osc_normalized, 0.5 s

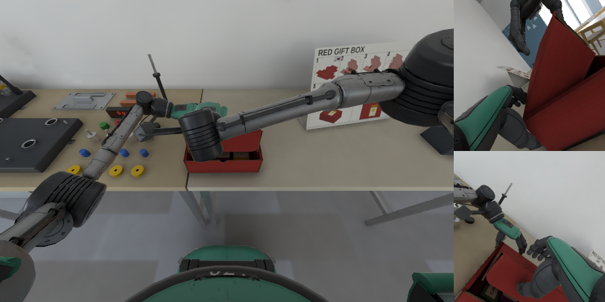R 454 55 958, 32 0 -95, 95 2 32, 60, tips 15 10 125, 21 84 125, 4 84 125, -12 85 122, -28 87 109. L 570 88 849, 2 -50 -86, -5 86 -50, 76, tips 14 -2 125, 20 -93 126, 4 -94 125, -12 -94 122, -28 -96 107. Base. Head 0 45. Camera 139 0 1275, 60 0 -80, 0 -100 0

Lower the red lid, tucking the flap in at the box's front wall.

[-0.027, -0.002, -0.151, -0.004, 0.030, 0.005, 0.01, 0.000, 0.000, 0.000, 0.000, 0.000, 0.000, 0.000, 0.000, 0.000, 0.000, 0.000, 0.000, 0.000, 0.000, 0.000, 0.000, 0.000, 0.000, 0.000, 0.000, 0.000, -0.61, 0.000, -0.001, 0.002, 0.000, 0.001, 0.000, 0.000, 0.000, 0.000, 0.000, 0.000, 0.000, 0.000, 0.000, 0.000, 0.000, 0.000, 0.000, 0.000, 0.000]
